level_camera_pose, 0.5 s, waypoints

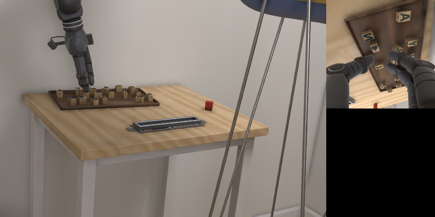R -209 401 1522, 22 96 16, -13 -13 98, 27, tips 0 -25 176, 15 24 178, -15 23 178. Base. Camera 1273, 3 29 96, 100 -9 0
R448600630522596516487487598027t500500500i500500500m500500500 B500500500

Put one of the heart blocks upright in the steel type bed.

R447606628522596516486487598016t500502500i500498500m500498500
